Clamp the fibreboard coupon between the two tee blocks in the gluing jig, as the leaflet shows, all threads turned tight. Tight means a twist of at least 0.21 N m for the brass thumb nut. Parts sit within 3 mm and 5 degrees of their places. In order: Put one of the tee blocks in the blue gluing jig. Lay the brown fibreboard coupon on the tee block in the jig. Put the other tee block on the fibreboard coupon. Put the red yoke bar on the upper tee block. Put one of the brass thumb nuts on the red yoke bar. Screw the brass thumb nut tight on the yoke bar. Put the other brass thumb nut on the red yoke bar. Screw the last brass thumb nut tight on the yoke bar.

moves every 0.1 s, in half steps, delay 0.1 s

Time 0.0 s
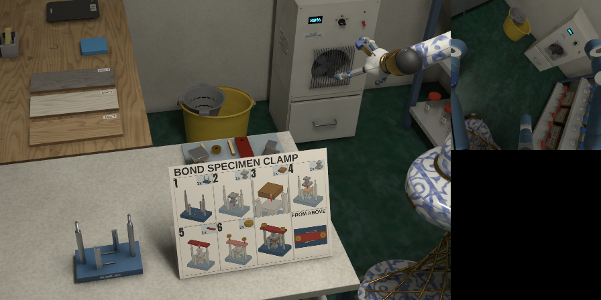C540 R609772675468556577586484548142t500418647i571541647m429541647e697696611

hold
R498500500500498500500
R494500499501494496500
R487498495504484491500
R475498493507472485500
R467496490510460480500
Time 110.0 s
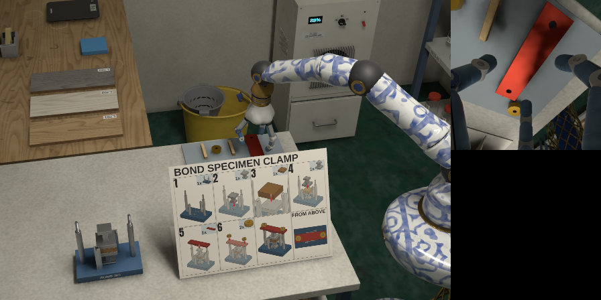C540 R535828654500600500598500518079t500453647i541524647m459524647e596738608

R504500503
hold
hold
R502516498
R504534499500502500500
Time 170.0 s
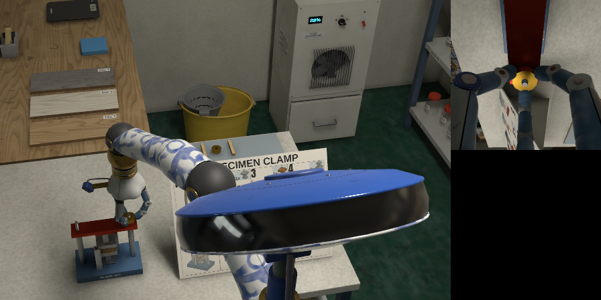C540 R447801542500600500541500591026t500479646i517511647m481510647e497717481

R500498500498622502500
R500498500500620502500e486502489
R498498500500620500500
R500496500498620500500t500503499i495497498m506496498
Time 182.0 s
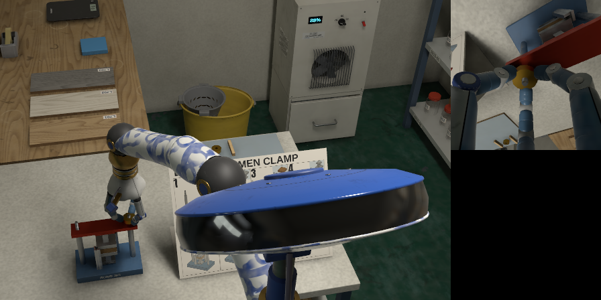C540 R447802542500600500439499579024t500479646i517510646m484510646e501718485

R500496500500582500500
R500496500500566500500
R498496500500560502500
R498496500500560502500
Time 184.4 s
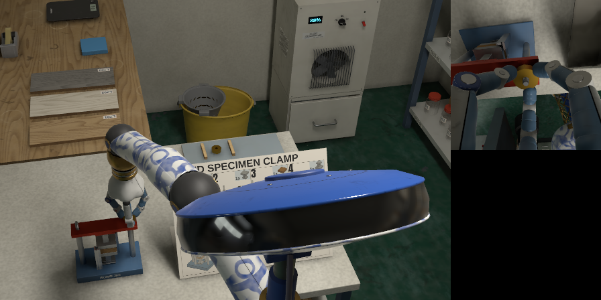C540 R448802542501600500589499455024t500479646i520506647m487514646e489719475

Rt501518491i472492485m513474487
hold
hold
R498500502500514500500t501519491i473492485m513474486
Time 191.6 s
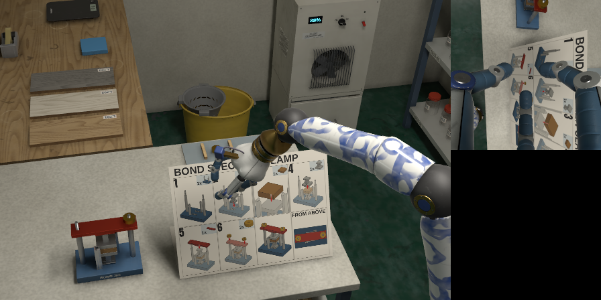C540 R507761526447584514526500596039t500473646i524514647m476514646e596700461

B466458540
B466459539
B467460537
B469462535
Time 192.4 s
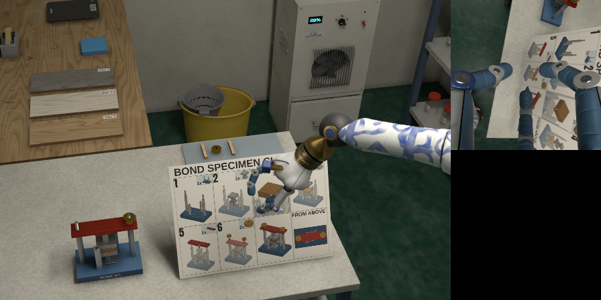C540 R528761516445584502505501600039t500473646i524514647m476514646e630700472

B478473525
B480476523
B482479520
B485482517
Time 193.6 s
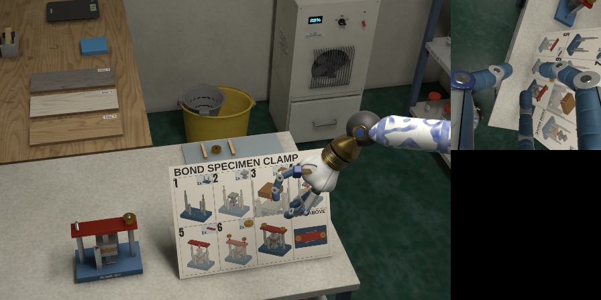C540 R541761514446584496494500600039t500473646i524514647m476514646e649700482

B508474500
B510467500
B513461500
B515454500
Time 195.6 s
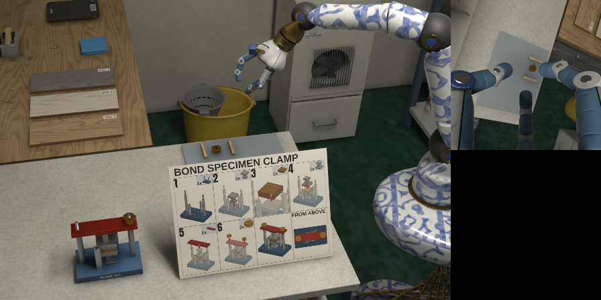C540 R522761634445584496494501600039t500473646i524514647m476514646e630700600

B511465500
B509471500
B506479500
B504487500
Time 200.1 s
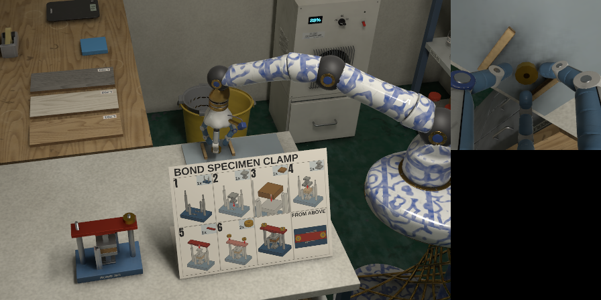C540 R502836656500600500408500461039t500473646i524514647m476514646e578752634

hold
hold
Rt500502500i498499500m502499500
R500500500t500504500i496497500m504498500
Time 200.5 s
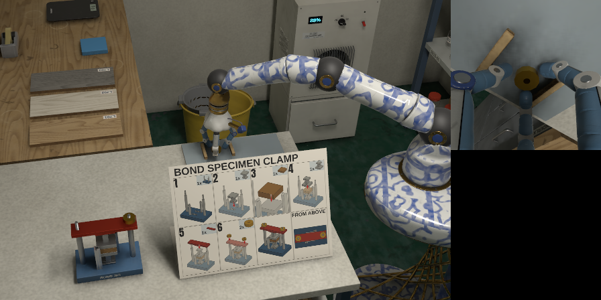C540 R502838656500600500408500461039t500473646i523514647m476514646e577753635

Ri496497500m504498500
Rt500504500i496497500m504498500
Rt500504500i495498500m504498500
Rt500504500i495498500m504498500
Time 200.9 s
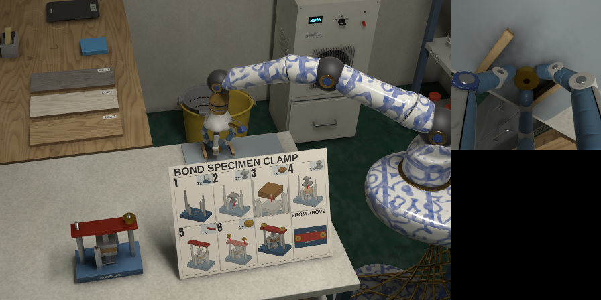C540 R502838656500600500408500461029t500478646i519511647m480512647e577753635

Rt500501500i498499499m501499499
Rt500503498i494497496m505497497
Rt500506497i490494494m510494495
Rt500508497i488494495m512494495
Ri489494495
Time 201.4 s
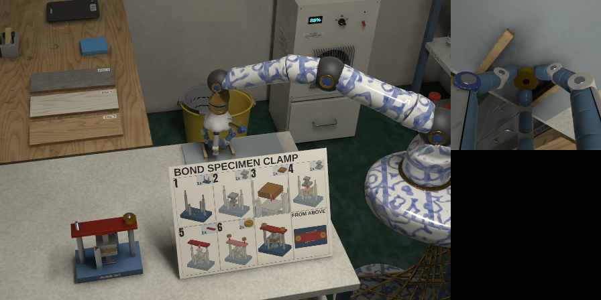C540 R502838656500600500408500461026t500479646i518510646m481511646e577753635

hold
Rt500507497
Ri489495495
hold
R500494500
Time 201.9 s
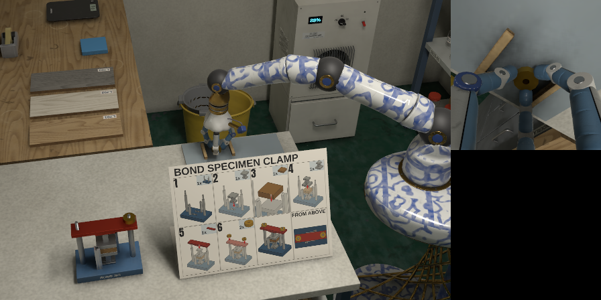C540 R502838656500600500408500461025t500480646i518509646m481511646e577753635

R500474500
R502448498
R505420497500496500500
R507402493500492500500
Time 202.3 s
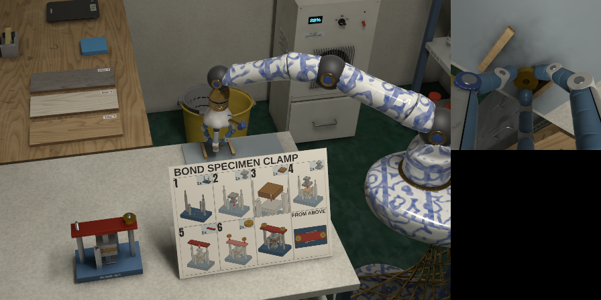C540 R502833656500600500408500461025t500480646i518509646m481511646e578750634

R514392489500488500500
R520390483500484500500
R527392477500478500500
R532394472500472498500
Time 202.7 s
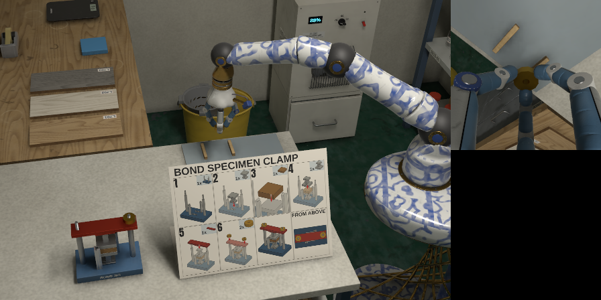C540 R505811654499600500411499454025t500480646i518509646m481511646e583739633

R541398467500464498500
R546402462500460498500
R552408455500454498500
R557414450500450498500
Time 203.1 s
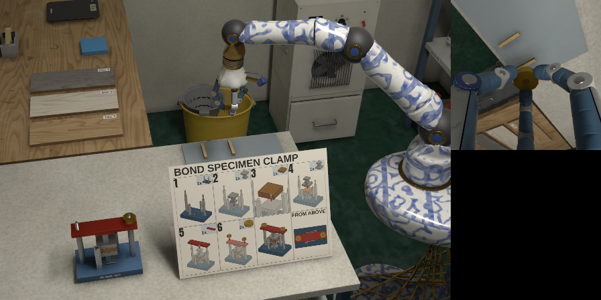C540 R513790648499600500425500434025t500480646i518509646m481511646e592725629

R561422449500446498500
R563428447500442498500
R561436447500442498500
R559444448500446500500
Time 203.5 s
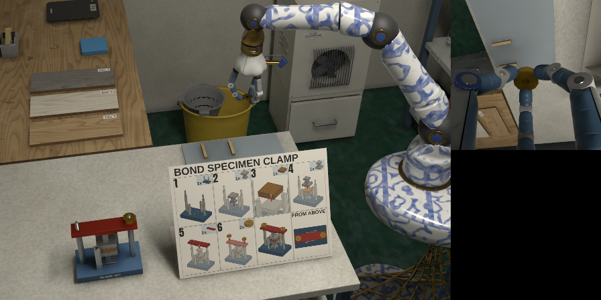C540 R525773637499600501455500411025t500480646i518509646m481511646e606712625

R547458458500458500500
R534472472500470498500
R517486485498484498500
R505496495498494498500
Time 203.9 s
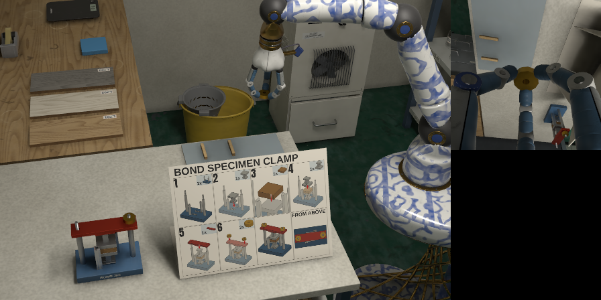C540 R535764629499600501485501401025t500480646i518509646m481511646e616705621

Ri489496496m511494495
hold
hold
B499501499
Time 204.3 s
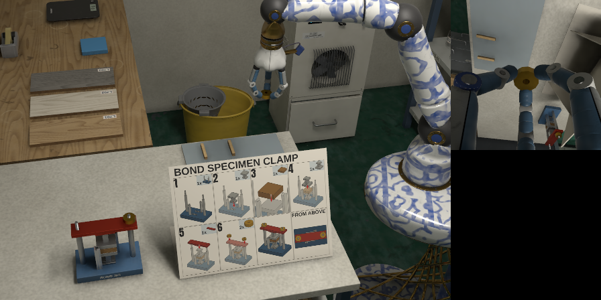C540 R535764628500600500487500401025t500480646i518510646m481511646e617705621

B498504498
B496508496
B495512495
B493515493
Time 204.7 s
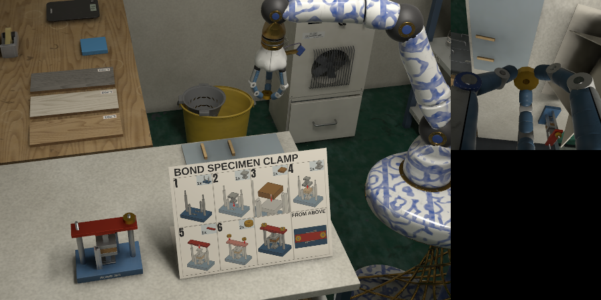C540 R536764627500600500487500401025t500480646i518510647m481511646e617705620

B491518492
B490521490
B489524489
B487527487
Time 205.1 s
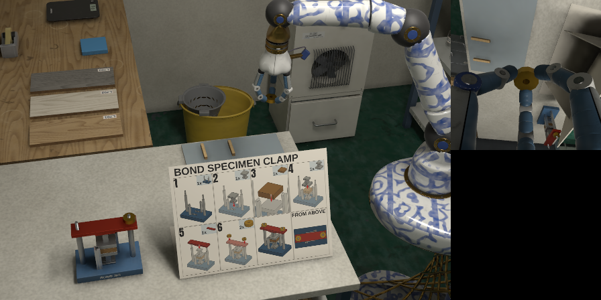C540 R539764622500600500484500401025t500480646i518510647m481511646e620705613

B486530486
B485533485
B484535484
B482537482
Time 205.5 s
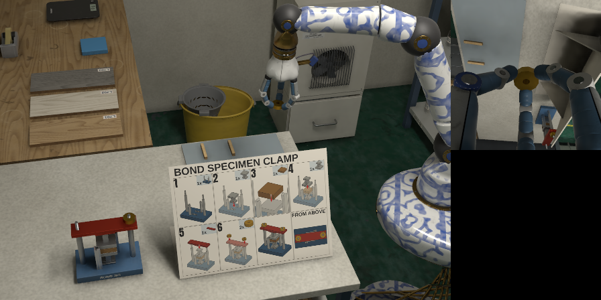C540 R543764615500600500481500402025t500480646i518510647m481511646e624705602

B481539481
B481541481
B481543480
B480544479
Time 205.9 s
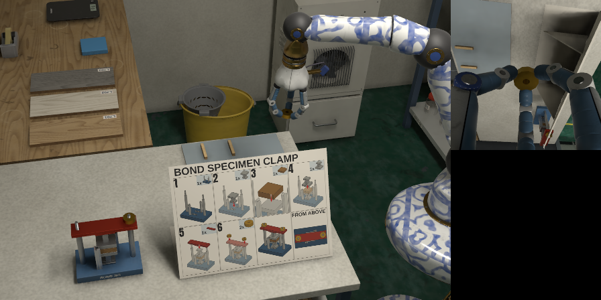C540 R549764604500600500475500403025t500480646i518510647m481511646e628705588

B479545479
B478546479
B478547478
B478547478
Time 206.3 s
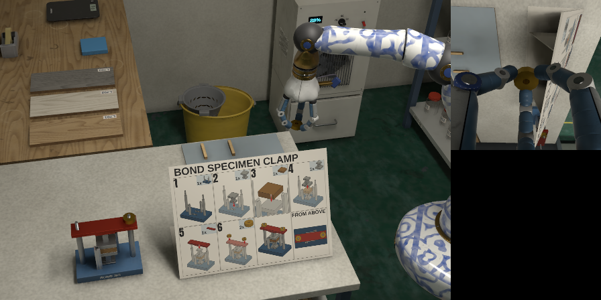C540 R555764591500600500469500405025t500480646i518510647m481511646e633705570

B478547478
B478547478
B479547478
B479546479
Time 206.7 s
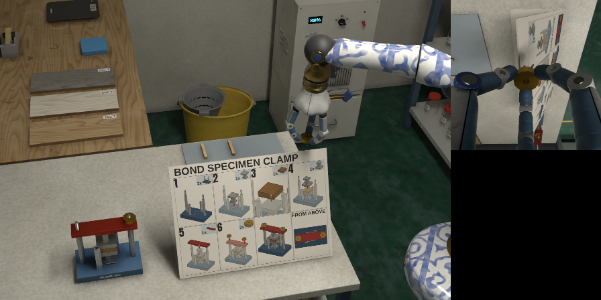C540 R560764578500600500463500407025t500480646i518510647m481511646e636705551

B479545479
B479544480
B480542480
B481540481
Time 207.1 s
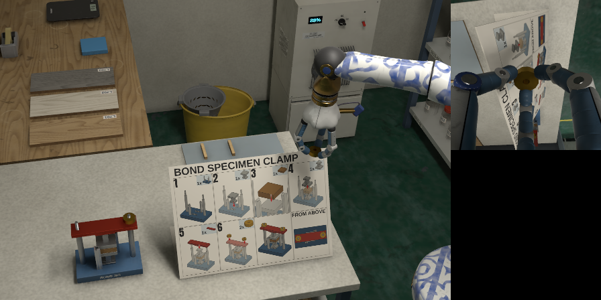C540 R564764564500600500458500409025t500480646i518510647m481511646e639705533

B482539482
B483537483
B484535484
B485532485
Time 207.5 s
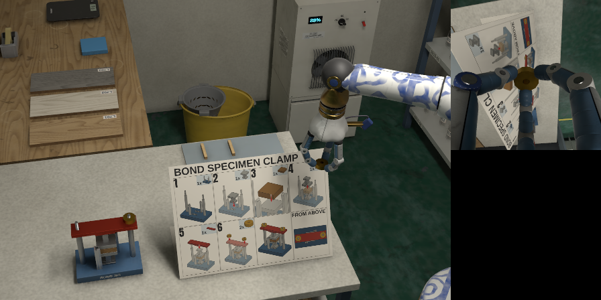C540 R566764552500600500453500412025t500480646i518510647m481511646e640705518

B486530486
B487527487
B489524489
B490520491
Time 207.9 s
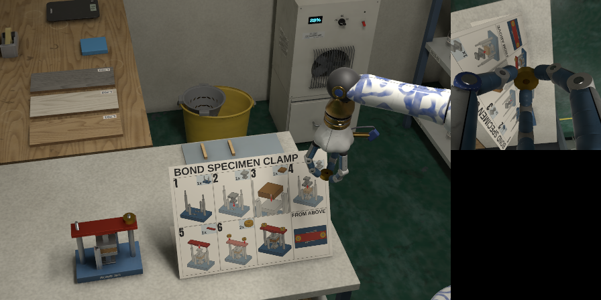C540 R568764543500600500449500414025t500480646i518510647m481511646e640705506

B492517492
B493514493
B495511495
B496508497
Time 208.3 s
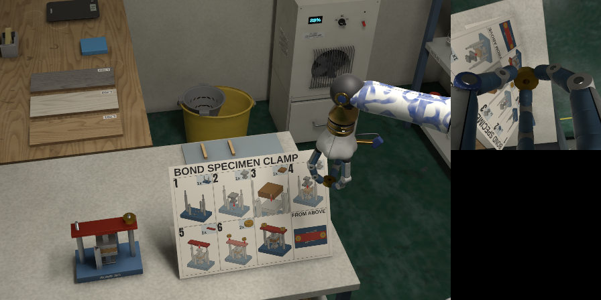C540 R569764538500600500447500415025t500480646i518510647m481511646e640705498

B498504498
B500502499
B503505498
B507510496
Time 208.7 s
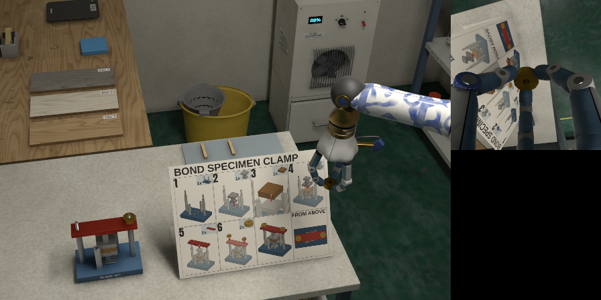C540 R569764536500600500447500415025t500480646i518510647m481511646e639705496

B510516493
B513522491
B517527489
B521532487
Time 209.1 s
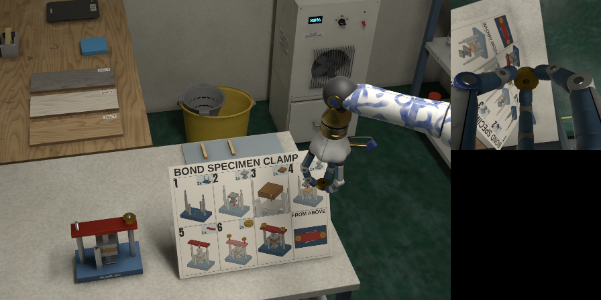C540 R564764535500600500445500416025t500480646i518510647m481511646e633705494

B523537485
B526542483
B529546481
B532550480
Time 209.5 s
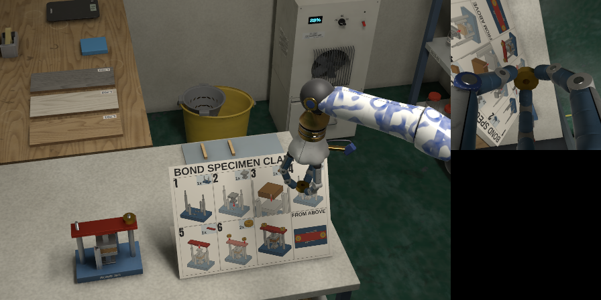C540 R551763533500600500442500419025t500480646i518510647m481511646e618705489

B534553479
B535556477
B537558476
B539561475
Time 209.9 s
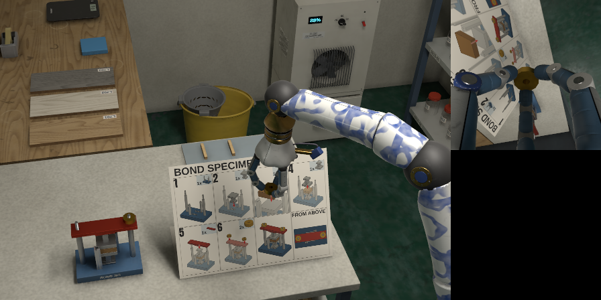C540 R531764531500600500437500423025t500480646i518510647m481511646e596705482

B540563474
Ri490495495m511495495 B541564474
B541564474
B541564474
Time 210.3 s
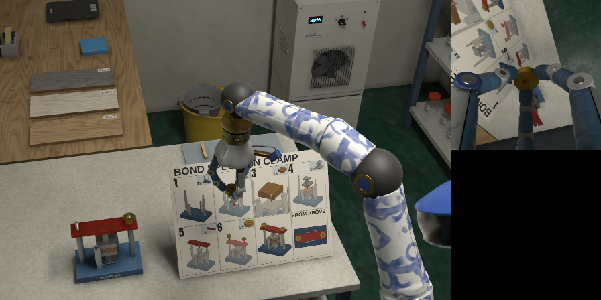C540 R508764529500600500431500428025t500480646i518510647m481511646e570705476

B540563474
B540563474
B539561475
B538560476
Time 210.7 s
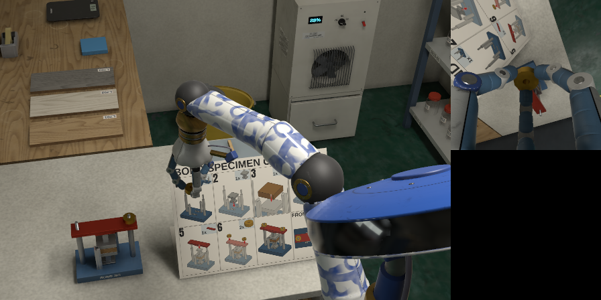C540 R485764530500600500426500433025t500480646i518510646m481511646e542705472

B536557477
B535554478
B533551479
B530547481
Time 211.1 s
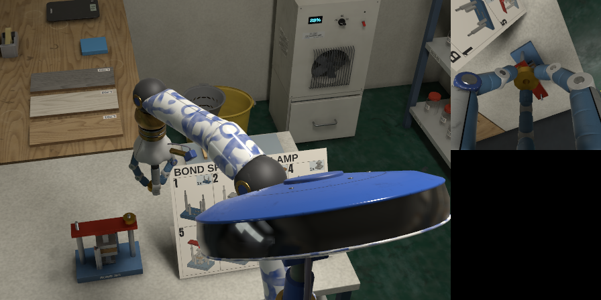C540 R464764532500600500421500438025t500480646i518510646m481511646e517705471

B527543482
B524539484
B521534486
B518529489
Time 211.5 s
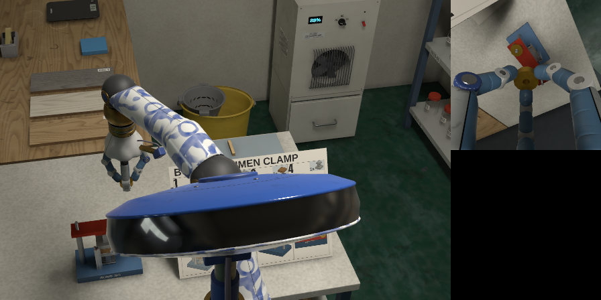C540 R448764535500600500418500443025t500480646i518510646m481511646e498705471

B515524491
B511518493
B507512495
B504507497
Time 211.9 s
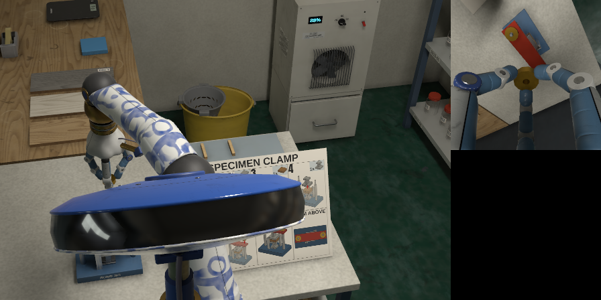C540 R438764537500600500417500445025t500480646i518510646m481511646e487705471

hold
hold
hold
hold
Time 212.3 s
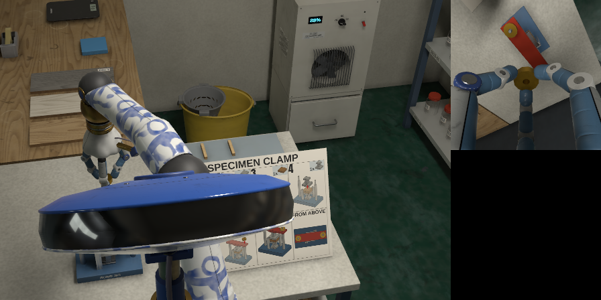C540 R437764537500600500416500445025t500480646i518510646m481511646e485705471

hold
R486512499500490500500
R472528497500476500500
R454546495500462498500
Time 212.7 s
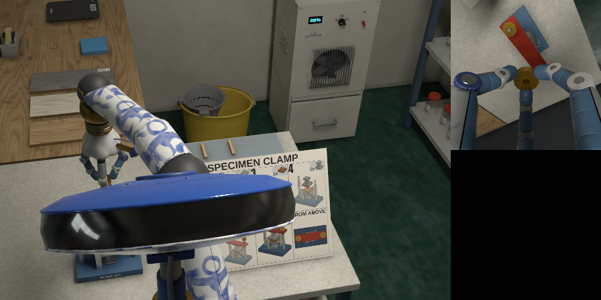C540 R436765537500600500419500441025t500480646i518510646m481511646e485705471

R442558495500454498500
R432564495500448500500
R432566493500448500500
R436566494502450500500
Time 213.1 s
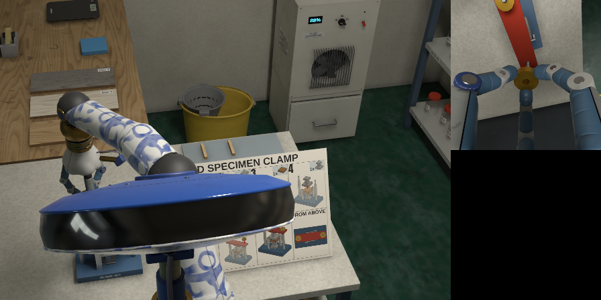C540 R423778536501600500444500417025t500480646i518510646m482511646e480709477

R442566495502454500500
R460558496502468500500
R482546499500486500500
R496524497500496500500
